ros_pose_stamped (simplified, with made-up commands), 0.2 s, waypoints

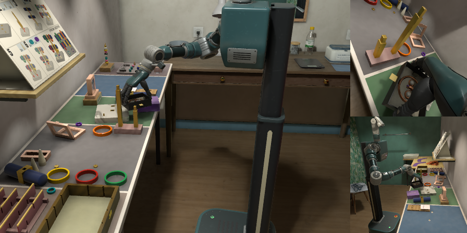R 488 -54 93, -3 2 -100, 72 69 0, 96, tips 16 -17 121, 21 110 122, 4 108 125, -12 107 122, -28 102 103. Base. Camera -13 1354 707, 20 -88 -42, -97 -22 0
pose: {position: {x: 0.4882, y: -0.0542, z: 0.0931}, orientation: {x: -0.393, y: -0.919, z: -0.005, w: 0.017}}
gripper: {position: 0.0960}
thumb: {thumb_x: 0.0156, thumb_y: -0.0168, thumb_z: 0.1209}
index: {index_x: 0.0209, index_y: 0.1099, index_z: 0.1220}
middle: {middle_x: 0.0040, middle_y: 0.1076, middle_z: 0.1250}
ring: {ring_x: -0.0123, ring_y: 0.1071, ring_z: 0.1218}
little: {little_x: -0.0277, little_y: 0.1020, little_z: 0.1035}
base: {forward: 0.0000, left: 0.0000, turn_left: 0.000}

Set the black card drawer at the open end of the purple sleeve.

pose: {position: {x: 0.4665, y: -0.0555, z: 0.0837}, orientation: {x: -0.460, y: -0.887, z: -0.018, w: 0.031}}
gripper: {position: 0.0948}
thumb: {thumb_x: 0.0134, thumb_y: -0.0096, thumb_z: 0.1217}
index: {index_x: 0.0207, index_y: 0.1009, index_z: 0.1251}
middle: {middle_x: 0.0038, middle_y: 0.1038, middle_z: 0.1255}
ring: {ring_x: -0.0121, ring_y: 0.1011, ring_z: 0.1234}
little: {little_x: -0.0280, little_y: 0.1024, little_z: 0.1033}
base: {forward: 0.0006, left: -0.0005, turn_left: 0.001}
